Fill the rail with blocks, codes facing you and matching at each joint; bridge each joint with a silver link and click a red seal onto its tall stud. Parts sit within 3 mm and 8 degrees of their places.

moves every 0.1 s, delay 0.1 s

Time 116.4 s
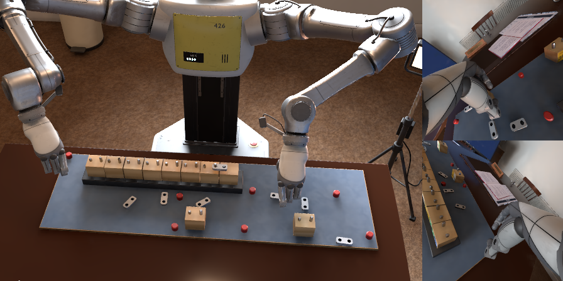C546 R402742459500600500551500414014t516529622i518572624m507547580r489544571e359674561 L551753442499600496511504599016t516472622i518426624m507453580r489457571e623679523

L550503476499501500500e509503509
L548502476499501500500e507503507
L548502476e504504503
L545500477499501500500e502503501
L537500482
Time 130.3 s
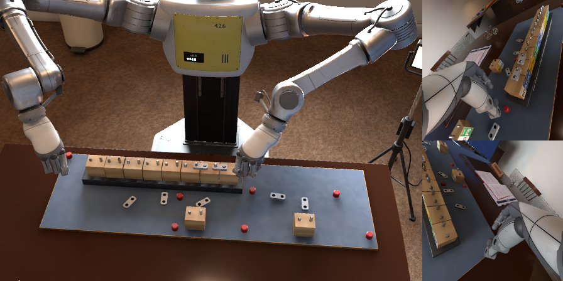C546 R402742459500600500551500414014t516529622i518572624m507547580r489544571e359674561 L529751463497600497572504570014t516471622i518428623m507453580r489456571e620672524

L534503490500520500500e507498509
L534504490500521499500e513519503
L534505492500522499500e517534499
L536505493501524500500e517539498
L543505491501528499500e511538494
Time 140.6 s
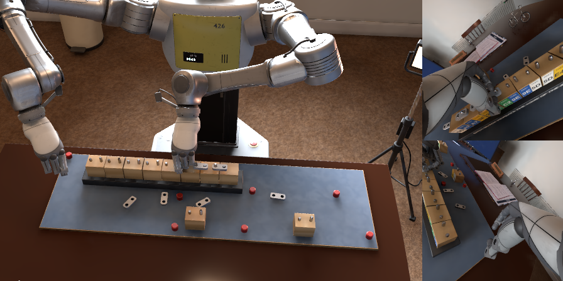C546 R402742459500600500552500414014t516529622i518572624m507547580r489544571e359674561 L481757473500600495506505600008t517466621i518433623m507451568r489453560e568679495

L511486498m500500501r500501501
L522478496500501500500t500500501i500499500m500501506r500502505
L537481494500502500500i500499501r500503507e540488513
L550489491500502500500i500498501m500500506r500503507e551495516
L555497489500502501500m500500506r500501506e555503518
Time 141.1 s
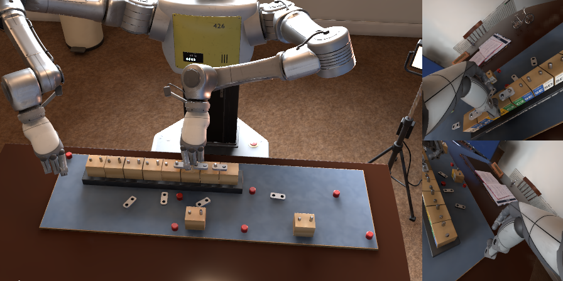C546 R402742459500600500552500414014t516529622i518572624m507547580r489544571e359674561 L490750471500600495508505600014t516471622i518429623m507452572r489455565e579675499

L555503489500502500500m500500506e554508519
L555505490500502500500m500501505r500500503e551509522
L555507490500502500500t500501500e549510525
L554508490500502500500e547510528
L554508490500502500500e543511530
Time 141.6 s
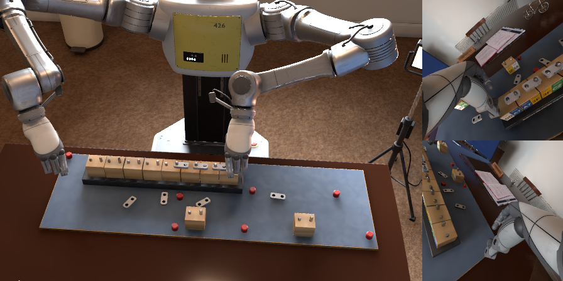C546 R402742459500600500552500414014t516529622i518572624m507547580r489544571e359674561 L519751465499600495512505599014t516470622i518428624m507453580r489457571e608678510

L553508490500502500500e539509531
L550506490500502500500
L540504493
L528501495500501500500
L515500497
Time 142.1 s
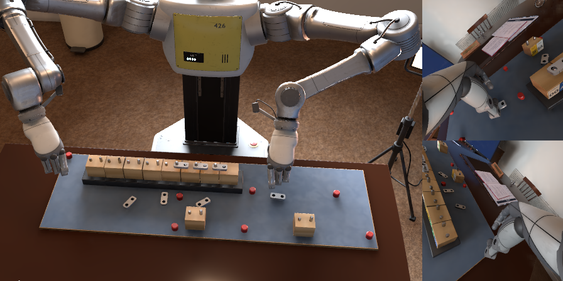C546 R402742459500600500552500414014t516529622i518572624m507547580r489544571e359674561 L546755459499600496515505599015t516471622i518428624m507453580r489457571e628682526

hold
L500499501
hold
hold
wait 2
L499499501
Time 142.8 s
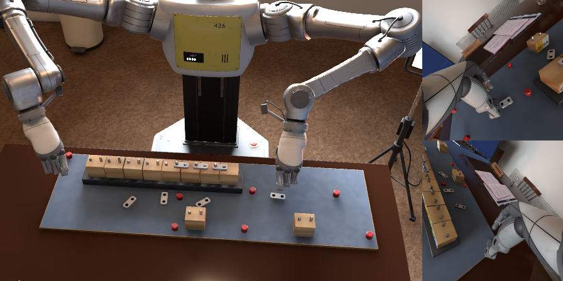C546 R402742459500600500552500414014t516529622i518572624m507547580r489544571e359674561 L549755458499600496516505599015t516471622i518428624m507453580r489457571e630683529

hold
hold
hold
L500511501
L500524501
L501534501
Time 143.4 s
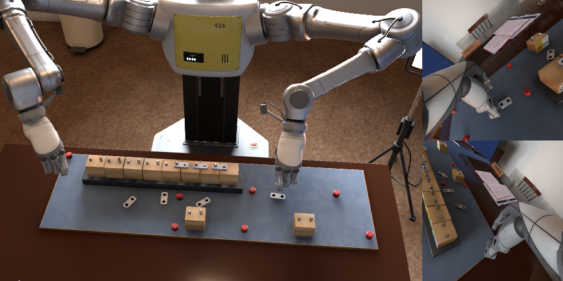C546 R402742459500600500552500414014t516529622i518572624m507547580r489544571e359674561 L549757459499600496516505599015t516471622i518428624m507453580r489457571e630684528

L501537501e497519489
L501531501
L501521501
L500509502
hold
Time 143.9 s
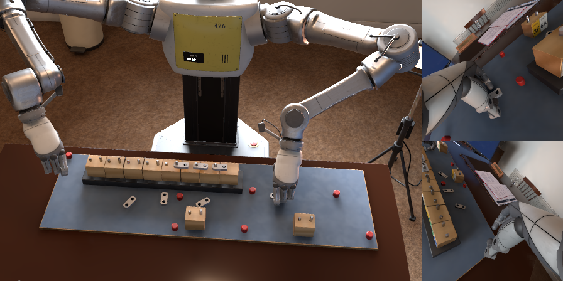C546 R402742459500600500551500414014t516529622i518572624m507547580r489544571e359674561 L549773458499600496516504599015t516471622i518428624m507453580r489457571e629692524

L500502501
hold
Lt500499501i500502500
Lt500496501i500505500
hold
Li501505500
Lt501495500i501505500
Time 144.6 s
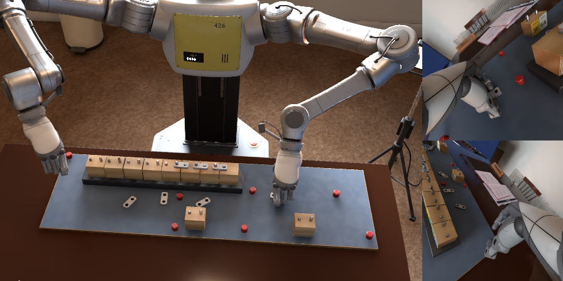C546 R402742459500600500552500414014t516529622i518572624m507547580r489544571e359674561 L549773459499600496516505599012t516470622i518430624m507453580r489457571e629693524

Li501505500
Li501505500
Lt501496500i501505500
Lt500499500i500501500
Lt500497499i500504498m500500499r500500499
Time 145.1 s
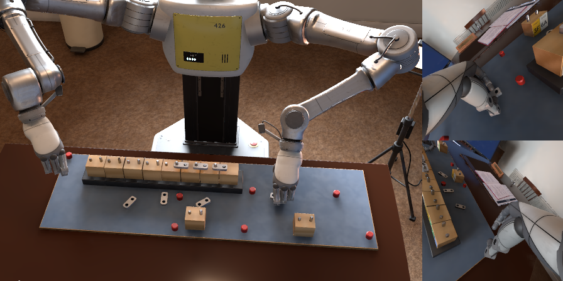C546 R402742459500600500551500414014t516529622i518572624m507547580r489544571e359674561 L549773458499600495516505599007t517466622i519434624m507453580r489457571e629693524

L500498502t501495498i501506497m500500496r500500497
L500494502t500494498i501507497
L500488501t500494498m500500496r500500497
L499483501t500494499m500500497r500500497
L496475502500499500500t500494499m500500497r500500497
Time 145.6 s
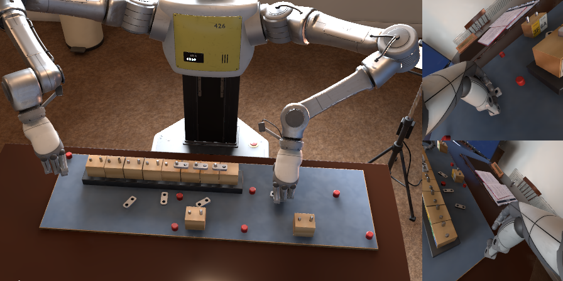C546 R402742459500600500551500414014t516529622i518572624m507547580r489544571e359674561 L549771459499600496516505599005t517465622i519436623m507453576r489457568e629692525

L491468503t500494499i501506498m500500497r500500497
L478466505500499499500t500494498m500500497r500499497
L464467507e476479482
L455473509500498500500t500493498m500500497r500499497e467480475
L451480510500498500500e463484472
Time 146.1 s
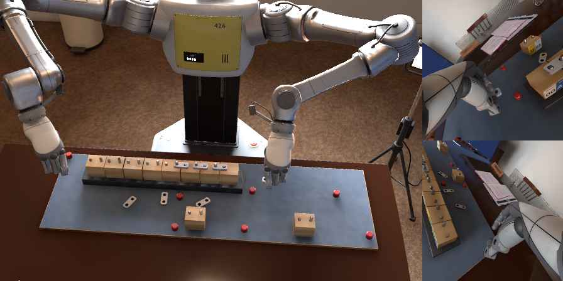C546 R402742459500600500551500414014t516529622i518572624m507547580r489544571e359674561 L540756460499600495515505599005t517465622i519436623m507453572r489456564e624683522

L449485510500498500500e459489470
L449488510t500493498i501507497m500499498r500499498e454491471
L448491511500499500500e452491473
L448492511500498500500e450491476
L448493511e448493478
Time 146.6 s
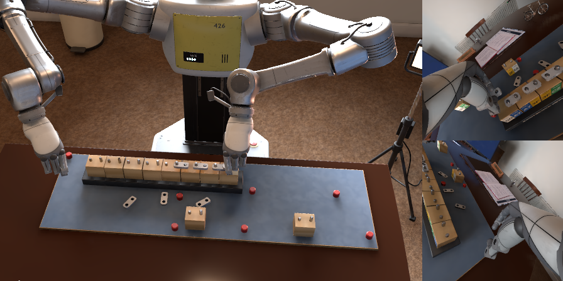C546 R402742459500600500551500414014t516529622i518572624m507547580r489544571e359674561 L513748465500600496511504599005t517465622i519436624m507452568r489455561e602676508

L448494511499498500500e447494481
L449496510e446497484
L448498510500498501500e446498488
L450499510500498501500e447500491
L454501510e450501494
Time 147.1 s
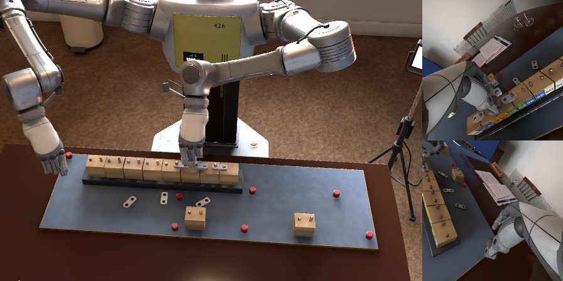C546 R402742459500600500551500414014t516529622i518572624m507547580r489544571e359674561 L484746471500600496507504600005t517465622i519436624m507452568r489455560e573672498

L466504508e462504496
L478507506500499501500e475508496
L491505503
L498501501
hold
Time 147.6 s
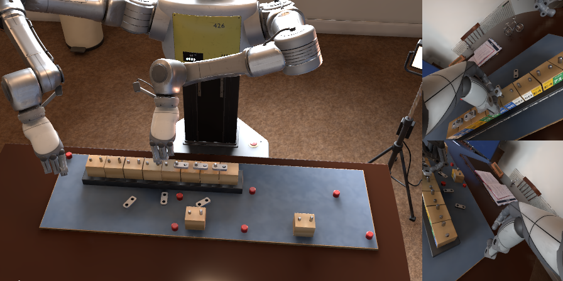C546 R402742459500600500552500414014t516529622i518572624m507547580r489544571e359674561 L467749474500600496505504600005t517465622i519436624m507452568r489455560e555673496

Lt500493498m500499500r500499500
Lt500493498
Lt500493498
L502499501t500493498
L503499500t500493498
Lt500493498
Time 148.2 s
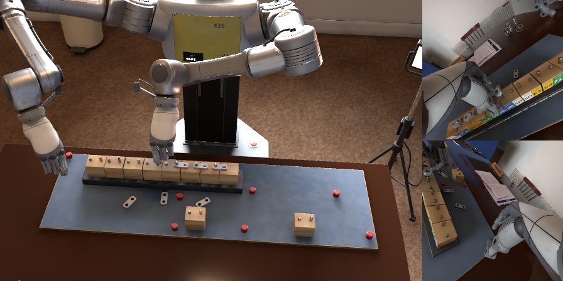C546 R402742459500600500551500414014t516529622i518572624m507547580r489544571e359674561 L467749474500600496505504600006t517465622i519436624m507451568r489454560e555674496

Lt500493498
Lt500493498
Lt500493498
L501502501t500493498
L501506500t500493498i501506498
L501509500t500493498
L501509500t500493498
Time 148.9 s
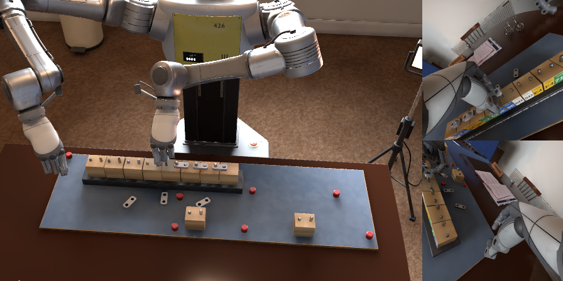C546 R402742459500600500551500414014t516529622i518572624m507547580r489544571e359674561 L468751473500600496505504600006t517465622i519436624m507451568r489454560e556675496

L501508501t500494497i501507497
L501508501t500494498
L501508501t499494498
L501508501t500493498
L501506501t500493498
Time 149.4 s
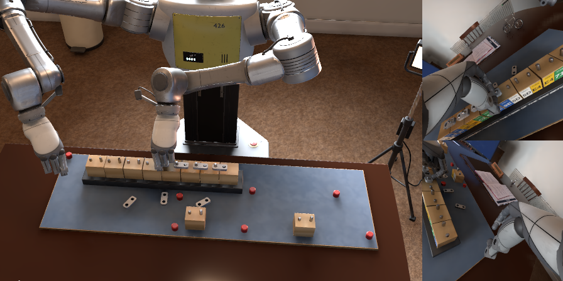C546 R402742459500600500551500414014t516529622i518572624m507547580r489544571e359674561 L468756473500600496506504600006t517465622i519436624m507451568r489454560e555678495

Lt500493498
Lt500493498i501506498
Lt500493498
Lt500493498
Lt500497499i501503499
L501500500t500500501i500501500
Lt500501500i500499500
hold
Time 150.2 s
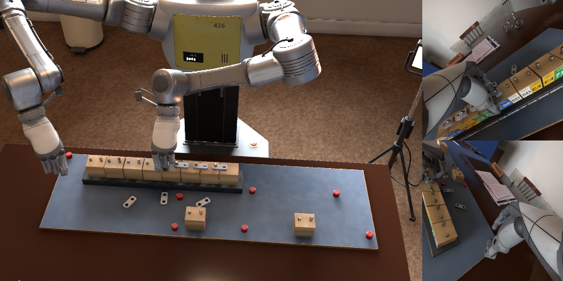C546 R402742459500600500551500414014t516529622i518572624m507547580r489544571e359674561 L468757473499600495505505600007t517466622i519436623m507451568r489454560e555679494

Lt500501500i500498500
Lt500501500
L501499501t499505500i499494500m500500501
L501498501t498509500i498489500m500501505r500502505
L505490498500496500500t498510500i498489500m500501506r500503507
L512476493500488500500i500495500m499500506r500502508e501483506
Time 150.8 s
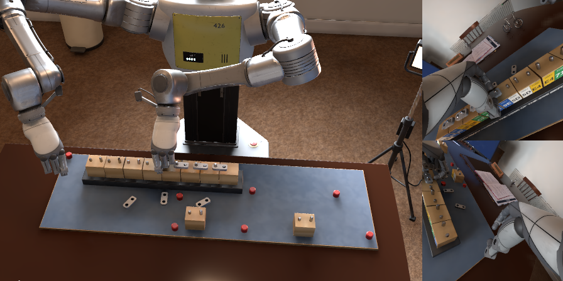C546 R402742459500600500551500414014t516529622i518572624m507547580r489544571e359674561 L468756473500600496505504600017t516473622i518427623m507452571r489455563e555679494

L521473487500478500500t500500501i500501500m499500506r500501506e500481507
L529483481500469500500t500496500m500501505r500500504e496488505
L534494477500463499500m500501505
L536501475500461499500
L535505475499462499500t500499500r500500501
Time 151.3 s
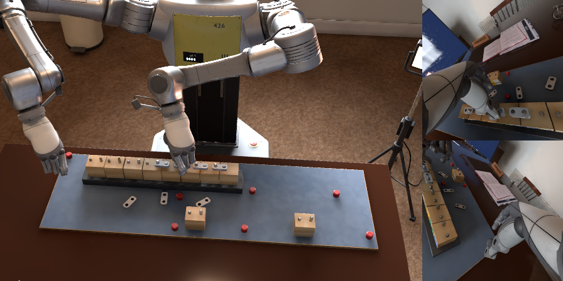C546 R402742459500600500551500414014t516529622i518572624m507547580r489544571e359674561 L481748463501600496455504589018t516473622i517426623m507453579r489456571e555672497

L535509476499463499500
L530512481500468499500
L522516486500477499500e491509497
L513513492499486499500e491502500
hold
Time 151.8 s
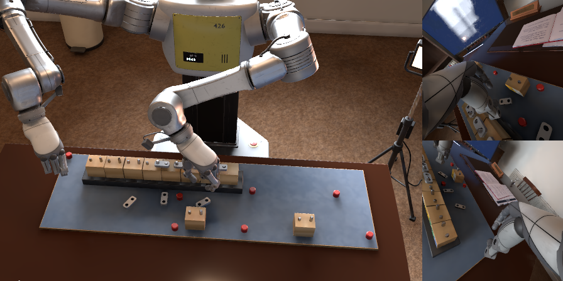C546 R402742459500600500552500414014t516529622i518572624m507547580r489544571e359674561 L496755453504600498415504553017t516473622i517426623m507453580r489456571e553677495

L502500501
L502499501500500500500
hold
L501506501
L501517501
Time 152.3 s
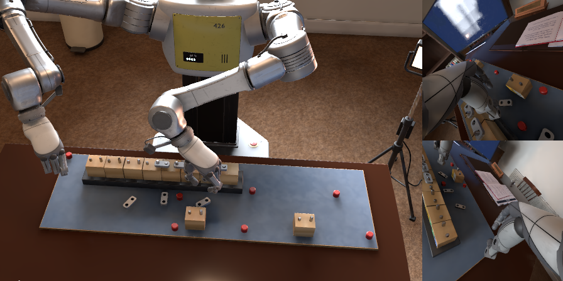C546 R402742459500600500552500414014t516529622i518572624m507547580r489544571e359674561 L497755452504600497414505550017t516473622i517426623m507453580r489456571e552677495

L501527501
L501534501
L500533501
L501525501
L501514501
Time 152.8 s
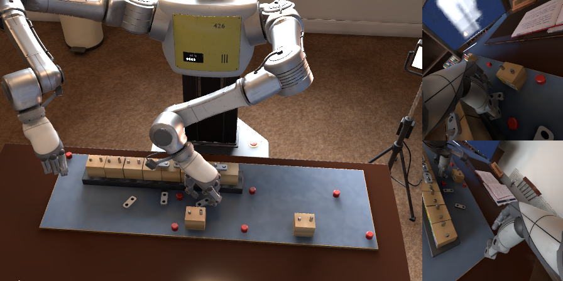C546 R402742459500600500551500414014t516529622i518572624m507547580r489544571e359674561 L497771452504600498414505550017t516473622i517426623m507453580r489456571e550686493

hold
L501500502
hold
hold
Lt500497500i500503500
Lt501496500i501504500
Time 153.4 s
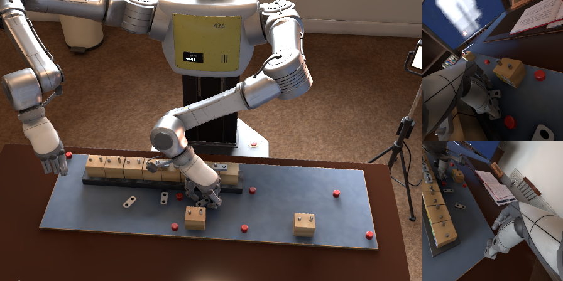C546 R402742459500600500551500414014t516529622i518572624m507547580r489544571e359674561 L497773453504600497414505550017t516473622i517426623m507453580r489456571e550688492

Lt501496500i501505500
Lt501496500i501505500
Lt501496500i500504500
Lt501496500i500504500
Lt501496500i500505500
